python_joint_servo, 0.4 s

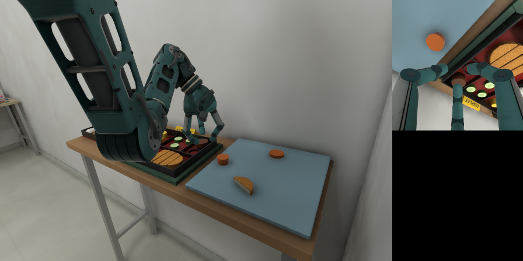R joints -26 8 113 -43 -113 -93, 427 93 90, 18 8 -98, -23 97 4, 39, tips 0 -28 152, 24 14 152, -24 14 152. Torso joints 778. Base. Camera -25 -260 345, 71 60 -38, 61 -78 -9
arm.servo_j([-0.458, 0.133, 1.975, -0.757, -1.971, -1.629])
arm.gripper.move(0.039)
arm.move_thumb(0.000, -0.028, 0.152)
arm.move_index(0.024, 0.014, 0.152)
arm.move_middle(-0.024, 0.014, 0.152)
torso.move(0.778)
base.move(0.000, 0.000, 0.000)

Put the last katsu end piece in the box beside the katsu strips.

arm.servo_j([-0.200, 0.023, 2.082, -0.759, -1.930, -1.842])
arm.move_middle(-0.024, 0.013, 0.152)
